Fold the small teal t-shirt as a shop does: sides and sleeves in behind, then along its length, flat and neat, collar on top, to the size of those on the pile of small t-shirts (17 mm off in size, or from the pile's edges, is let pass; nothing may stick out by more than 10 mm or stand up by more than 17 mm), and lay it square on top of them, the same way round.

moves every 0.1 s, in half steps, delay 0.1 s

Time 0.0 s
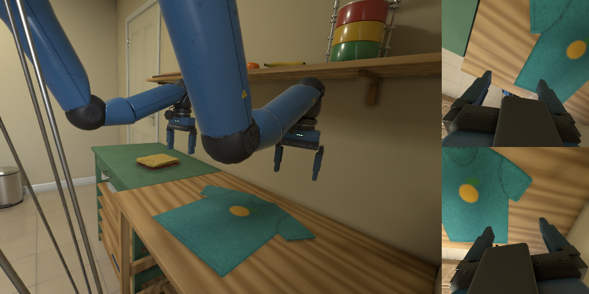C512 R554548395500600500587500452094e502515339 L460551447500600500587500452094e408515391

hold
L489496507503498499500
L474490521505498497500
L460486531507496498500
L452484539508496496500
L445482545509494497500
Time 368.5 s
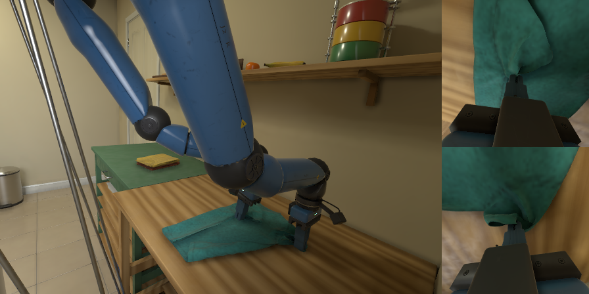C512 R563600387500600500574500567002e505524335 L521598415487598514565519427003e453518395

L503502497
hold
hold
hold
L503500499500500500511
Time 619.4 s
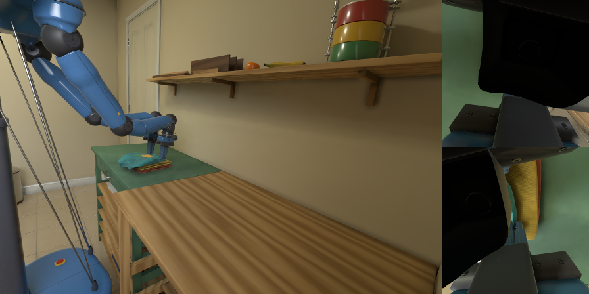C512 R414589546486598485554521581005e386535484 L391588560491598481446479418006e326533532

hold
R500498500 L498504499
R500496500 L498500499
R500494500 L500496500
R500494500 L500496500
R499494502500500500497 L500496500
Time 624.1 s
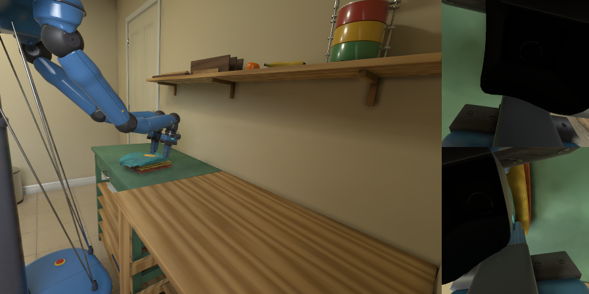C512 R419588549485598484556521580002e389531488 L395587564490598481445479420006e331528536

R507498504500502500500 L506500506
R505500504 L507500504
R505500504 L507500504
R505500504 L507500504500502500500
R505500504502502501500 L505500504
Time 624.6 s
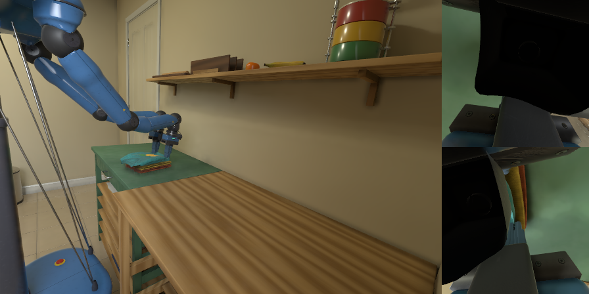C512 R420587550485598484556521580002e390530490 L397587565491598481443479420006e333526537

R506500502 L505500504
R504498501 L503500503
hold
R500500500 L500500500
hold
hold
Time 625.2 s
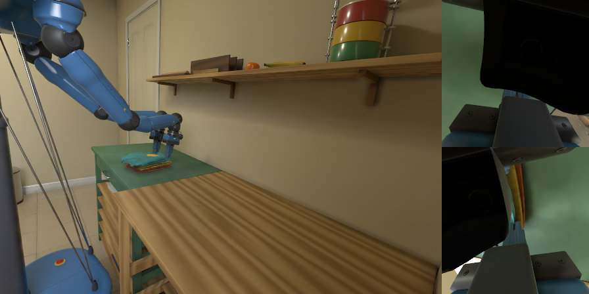C512 R421587551485598485557521579002e391530490 L398587566491598481443479421006e334525537

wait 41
R500500500501500498500 L500502500501500498500
R502502501503500497500 L502502501503500497500
R502502501503500497500 L502502501505500497500
R504500501503500497510 L502502501505500497510
R503500503503500499506 L501502503503500499503
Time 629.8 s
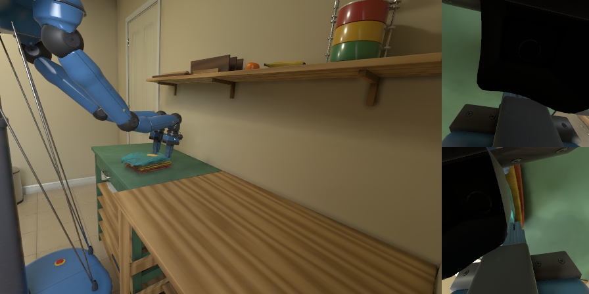C512 R421588551487598487557518580002e390531489 L398587566492598484443483420006e333526536

R503502505502500501509 L503502503500500500507
R503502505500500500500 L504502506
R504500506500500500511 L503502505
R503498505 L503500505500500500509
R503500503500500500505 L501500503500500500510
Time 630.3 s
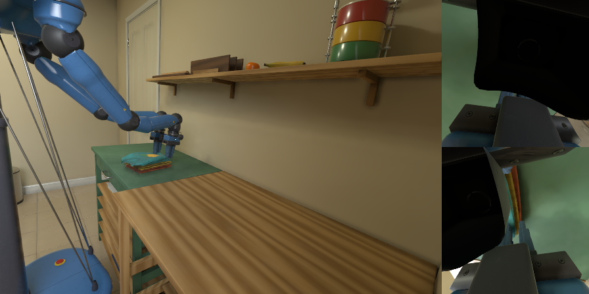C512 R422588553487598488557517580017e391530490 L399588567492598484443482420018e334525537

R503500503 L501498503
R503500505500500500506 L503500503501500498505
R503500505 L503500503
L501500503500500500500
R501498503 L501498503
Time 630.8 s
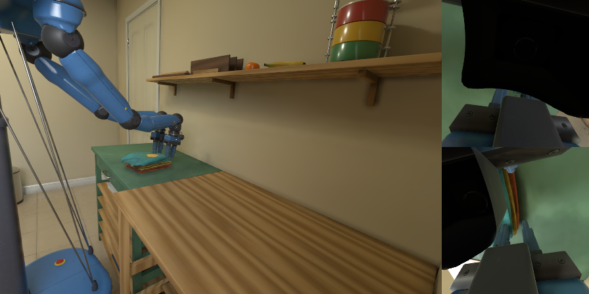C512 R423588554487598488557518580028e392528491 L400588568493598484443483420027e335524538

hold
R500492500503500499500 L500492500501500498500
R500486500503498497500 L500486500503498497500
R500482500505498497500 L500484500503498497500
R498480499505500497500 L498484499503498497500
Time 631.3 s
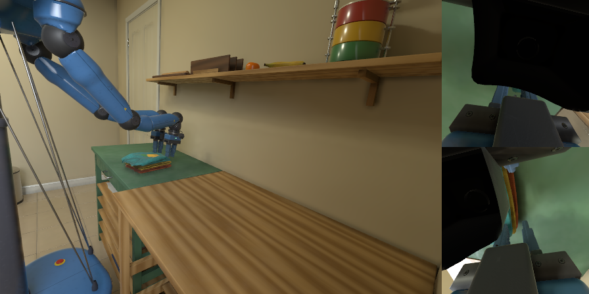C512 R423586554488599490557515581028e391529490 L400585568495599485443485419027e334525537

R499482497507500498500 L498482499504498495500
R499480497507498498500 L498480499506498494500
R499478496508498496500 L497480497506500494500
R496478492510498495500 L494478494507500492500
R492476487512500496500 L489476490509498490500
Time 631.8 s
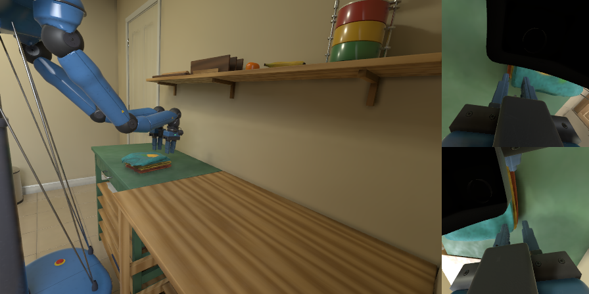C512 R423580553492600498556506582028e389533485 L399580568501600491443493418027e329531534

R489476482512500496500 L485476487509498490500
R486474479515498494500 L482474484510500489500
R485474476515498494500 L481474481512500489500
R485474474515500494500 L479474481512498489500
R485476474515500494500 L479474481512498489500
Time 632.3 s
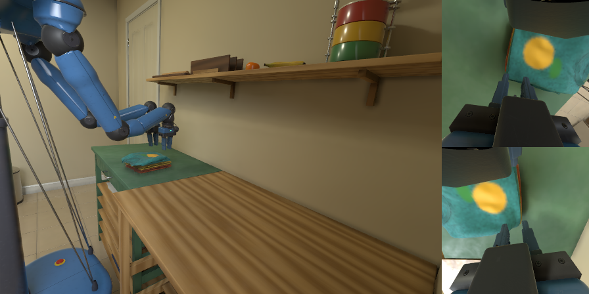C512 R419573547497599512556492583028e383541475 L394573563512599502444508417027e320539527

R485476476513498494500 L482476479512500489500
R485478476513498494500 L483478482509500490500
R486478479513500494500 L484480484509500492500
R487480481512500496500 L485480482509500492500
R489480482510498495500 L485480482509500492500
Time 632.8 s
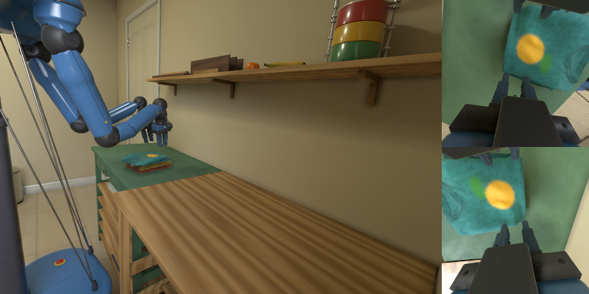C512 R415567541503597524554478581028e378546465 L389567558521597512446521419027e312544521

R490482480510498495500 L485480482509500492500
R487482481509500497500 L485482482507502492500
R487482481509500497500 L485482482507502492500
R487482481510500495500 L487482483509500492500
R489482482510500495500 L487484483508500494500
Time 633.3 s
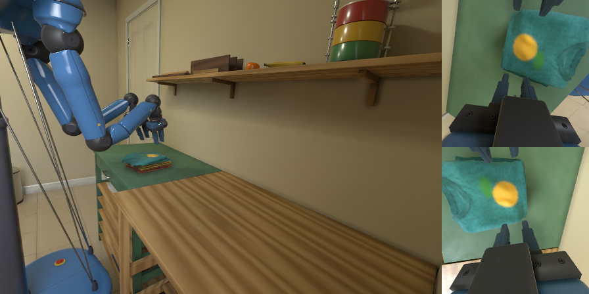C512 R412562535507594533552468579028e374549458 L385562553528594519448532421027e305547516

R489484482508500496500 L485484482506500494500
R489486482508500496500 L486486485506500494500
R493490489 L492490491
hold
L500500500
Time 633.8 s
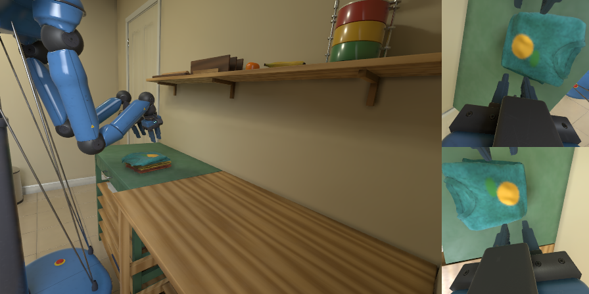C512 R410558532509592539551462577028e371550453 L382558550532592523449538423027e301549514

hold
hold
hold
R498514499495500503506 L501514498497500503507
R496528501491500503513 L503528499494500506513
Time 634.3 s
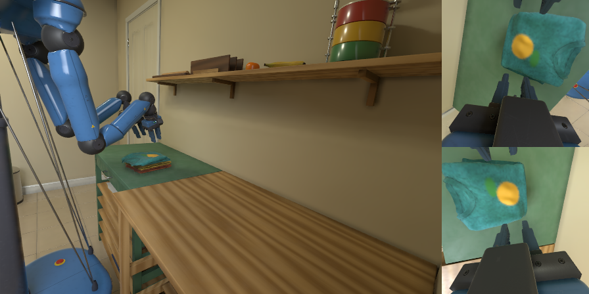C512 R410560532509592537552464578028e371550453 L383560550531592522448536422027e301549514

R497532501490500505500 L504532501491500508500
R497532501490500505519 L504532501491500510519
R497530501491502503500 L503530499492500510500
R496528501489502503506 L503528499493498508507
R496526499488500504500 L503526499494498506500
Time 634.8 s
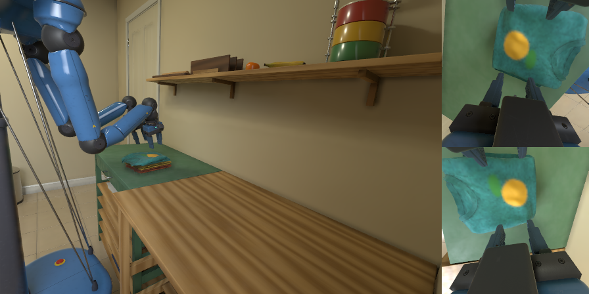C512 R409569532505596527554474580053e371550455 L384569550523596515446526420053e304548515

R496526499490500505507 L503526499493500508506
R498526499491500503500 L503526499493500508500
R497524501491500501500 L502524501493500508503
R497524501491502503500 L502524501493500508500
R497524501491502503505 L503522499493500508500
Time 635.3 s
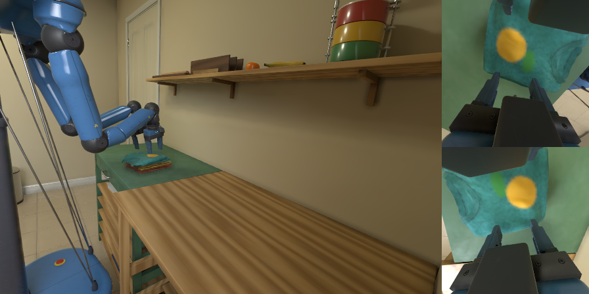C512 R408576532502598518555484582060e372549457 L384576550515598509445516418062e306547517

R497522501489500503500 L503522499493498508500
R496522501489500503500 L503522499493498508505
R497520501491500503500 L503522499493500508500
R498520499491500501505 L503520499496500507500
R498518499491500501500 L502516501496500507500
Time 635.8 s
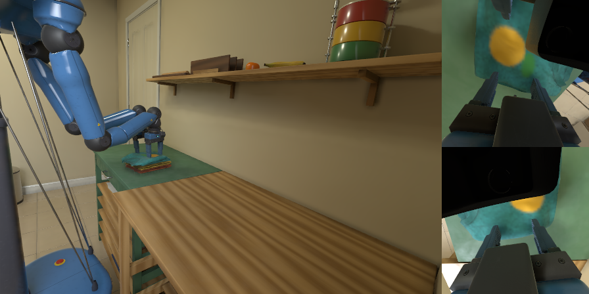C512 R408582533500600508555493583070e373549460 L385582550507600503445506417067e310545518

R498516499493500502500 L502514501496500505500
R500512500496500501500 L500514500497500503500
R500510500496500501500 L500512500499500504503
R498510499 L500510500499500504500
R500510500498500499500 L501510498
